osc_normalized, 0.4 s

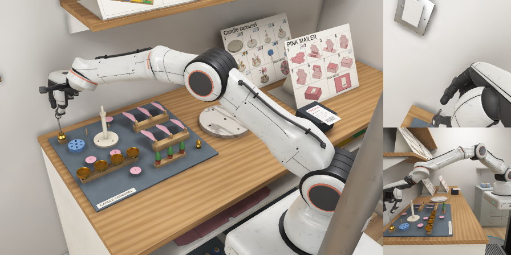R 906 326 156, 25 13 -96, 97 -9 24, 13, tips 29 42 177, 30 90 178, 9 62 106, -14 57 97, -31 56 87. Base. Camera -215 617 898, 63 -49 -60, -59 -80 4

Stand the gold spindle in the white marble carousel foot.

[0.011, 0.000, -0.385, 0.012, 0.208, 0.032, 0.81, 0.000, 0.000, 0.000, 0.000, 0.000, 0.000, 0.000, 0.000, 0.000, 0.000, 0.000, 0.000, 0.000, 0.000, 0.000, 0.000, 0.000, 0.000]
